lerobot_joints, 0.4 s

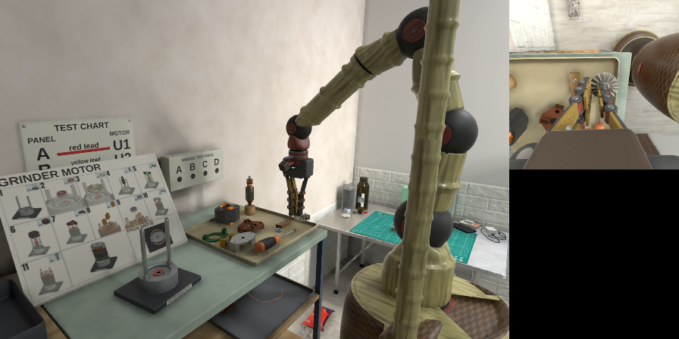R joints -2 -7 15 121 0 50 82, 424 16 70, 0 0 -100, -98 -19 0, 11. Torso joints 61. Camera -244 781 440, 74 -64 -22, -65 -76 0
{"j1.pos": -2.4, "j2.pos": -6.9, "j3.pos": 15.0, "j4.pos": 121.4, "j5.pos": -0.2, "j6.pos": 50.4, "j7.pos": 81.6, "grip.pos": 8, "t1.pos": 61.2}

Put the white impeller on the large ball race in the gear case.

{"j1.pos": -16.8, "j2.pos": -6.3, "j3.pos": 13.0, "j4.pos": 117.5, "j5.pos": 0.0, "j6.pos": 55.4, "j7.pos": 93.2, "grip.pos": 6, "t1.pos": 61.2}
